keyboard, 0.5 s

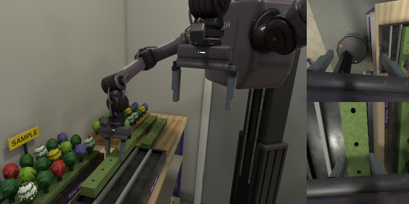R -141 440 760, -5 98 -18, -96 0 27, 49. L 111 129 476, 0 100 0, -88 0 48, 110. Base. Camera 546, 1 28 96, 100 -2 0

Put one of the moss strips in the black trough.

R> a6 f5 s10 x9
